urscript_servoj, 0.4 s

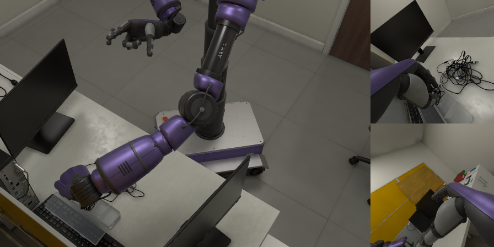R joints 42 25 -122 106 106 86 16, 455 61 1073, 43 90 0, 89 -42 17, 168, tips 26 -19 216, 41 182 219, 11 184 219, -17 71 115, -37 68 105. L joints 30 41 -16 44 83 -74 -95, 703 699 838, 0 0 -100, -44 90 0, 22, tips 26 -57 217, 41 -106 220, 11 -106 219, -17 -71 115, -38 -68 104. Torso joints 766. Camera 471 1529 2286, -12 -62 -78, -98 17 2
servoj([0.7273, 0.4294, -2.1374, 1.8531, 1.8587, 1.5052, 0.2824]) # right
rq_move(0) # right
set_thumb([0.026, -0.019, 0.216]) # right
set_index([0.041, 0.182, 0.219]) # right
set_middle([0.011, 0.184, 0.219]) # right
set_ring([-0.017, 0.071, 0.115]) # right
set_little([-0.037, 0.068, 0.105]) # right
servoj([0.5166, 0.7114, -0.2712, 0.7663, 1.4537, -1.2995, -1.6508]) # left
rq_move(221) # left
set_thumb([0.026, -0.057, 0.217]) # left
set_index([0.041, -0.106, 0.220]) # left
set_middle([0.011, -0.106, 0.219]) # left
set_ring([-0.017, -0.071, 0.115]) # left
set_little([-0.038, -0.068, 0.104]) # left
set_torso([0.766])

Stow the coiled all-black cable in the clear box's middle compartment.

set_index([0.041, 0.182, 0.218]) # right
set_middle([0.011, 0.183, 0.219]) # right
set_ring([-0.018, 0.070, 0.115]) # right
set_little([-0.037, 0.069, 0.104]) # right
servoj([0.5186, 0.7129, -0.2700, 0.7650, 1.4557, -1.3050, -1.6505]) # left
set_middle([0.011, -0.107, 0.219]) # left
set_ring([-0.017, -0.071, 0.116]) # left
set_little([-0.036, -0.068, 0.104]) # left
